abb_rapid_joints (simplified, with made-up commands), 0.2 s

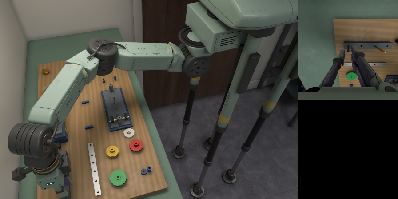R joints 4 107 -91 65 -74 97 64, 770 310 100, 0 0 -100, -5 -100 0, 18. Torso joints 618. Base. Camera 634 658 791, -22 -63 -74, -95 33 1
MoveAbsJ [3.8,107.4,-90.8,64.6,-73.6,96.6,64.5], v10, fine, tool0;
g_MoveTo 18.0;
Set_torso [618.4];
Set_base [0.0,0.0,0.0];

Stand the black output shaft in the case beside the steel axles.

MoveAbsJ [4.4,106.1,-91.5,66.1,-74.3,95.0,65.1], v100, fine, tool0;
Set_base [-0.1,-0.1,0.0];
